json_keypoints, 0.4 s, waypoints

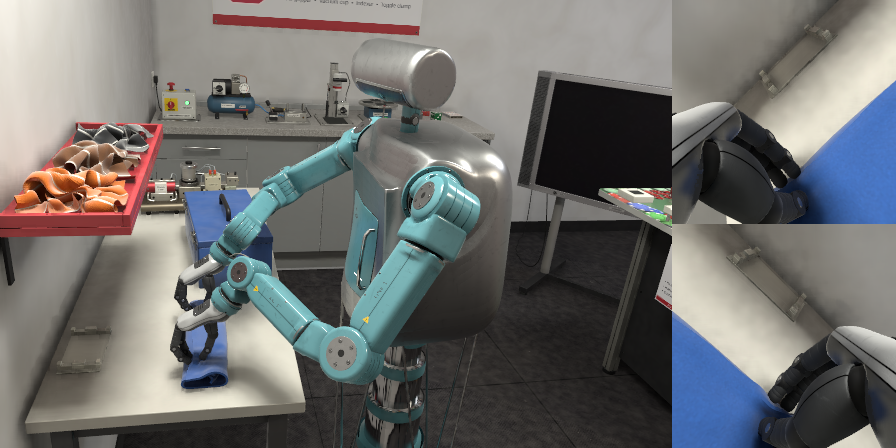R 484 -120 40, 2 0 -100, 100 -1 2, 15, tips 14 31 124, 21 60 125, 4 62 125. L 481 72 40, 2 0 -100, -100 1 -2, 14, tips 15 -33 123, 21 -61 126, 4 -62 126. Base. Camera 441 1133 768, -21 -91 -37, -98 20 6
{"right": {"points": [481.2, -120.9, 160.2, 466.3, -120.3, 39.8, 501.5, -120.6, 40.6], "thumb": [14.5, 30.8, 124.0], "index": [20.7, 59.7, 125.3], "middle": [4.2, 62.3, 125.3]}, "left": {"points": [478.0, 72.2, 159.8, 464.1, 71.9, 39.4, 497.6, 71.5, 40.2], "thumb": [14.9, -32.9, 123.4], "index": [21.0, -60.5, 125.8], "middle": [4.0, -62.4, 125.5]}, "base": [0.0, 0.0, 0.000]}

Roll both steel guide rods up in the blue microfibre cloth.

{"right": {"points": [474.1, -121.5, 156.0, 465.2, -121.4, 35.8, 489.2, -121.4, 36.4], "thumb": [15.4, 34.9, 123.9], "index": [20.7, 52.7, 125.3], "middle": [4.2, 54.5, 125.4]}, "left": {"points": [471.4, 72.6, 155.6, 462.8, 73.0, 35.4, 485.3, 72.5, 35.9], "thumb": [14.8, -36.1, 124.7], "index": [21.1, -50.3, 125.7], "middle": [3.9, -53.8, 125.8]}, "base": [0.6, 0.0, 0.000]}
